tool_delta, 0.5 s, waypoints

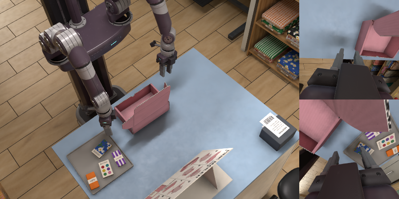R -291 1479 839, 3 100 -4, 2 -4 -100, 69. L -20 1447 1123, -10 97 -21, -75 -21 -62, 34. Base. Camera 1584, -6 83 55, 100 7 0

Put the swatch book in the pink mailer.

R464543510505499431500 L500500500 B500500500
